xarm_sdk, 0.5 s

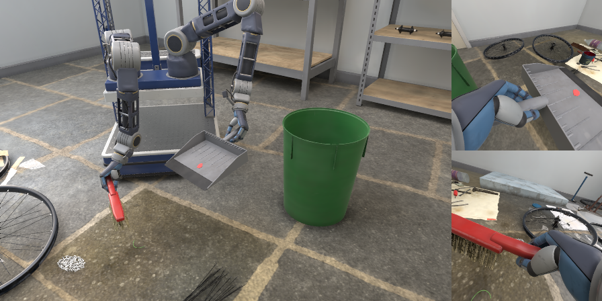R 692 -156 238, 50 16 -85, 25 -97 -3, 0, tips 13 34 102, 18 45 104, 4 39 102, -10 37 101. L 609 312 395, 28 -65 -70, -77 -59 24, 11, tips 12 -28 104, 17 -56 105, 3 -46 106, -10 -47 102. Camera 1801 205 1026, -86 7 -50, 9 100 -2
right.set_servo_cartesian([691.7, -155.6, 238.5, -177.7, -31.2, 13.1])
right.set_gripper_position(0)
right.move_thumb(13.1, 33.8, 102.4)
right.move_index(17.8, 44.5, 104.0)
right.move_middle(3.6, 38.7, 101.7)
right.move_ring(-9.7, 37.5, 100.6)
left.set_servo_cartesian([609.2, 311.8, 395.2, 161.0, -41.9, -39.9])
left.set_gripper_position(115)
left.move_thumb(12.5, -27.7, 104.1)
left.move_index(17.1, -56.4, 104.8)
left.move_middle(3.3, -46.1, 105.9)
left.move_ring(-10.3, -46.8, 102.4)

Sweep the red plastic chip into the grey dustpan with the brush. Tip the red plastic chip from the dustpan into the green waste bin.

right.set_servo_cartesian([692.1, -189.3, 219.9, -177.9, -32.0, 13.0])
right.move_thumb(17.2, 53.5, 93.5)
right.move_index(16.0, 26.4, 95.0)
right.move_middle(3.6, 38.2, 101.4)
right.move_ring(-9.7, 37.4, 100.6)
left.set_servo_cartesian([546.3, 381.7, 471.4, 161.0, -42.6, -31.6])
left.set_gripper_position(0)
left.move_thumb(16.0, -54.8, 92.1)
left.move_index(16.7, -36.3, 96.9)
left.move_middle(3.8, -38.6, 102.1)
left.move_ring(-10.3, -46.3, 102.3)
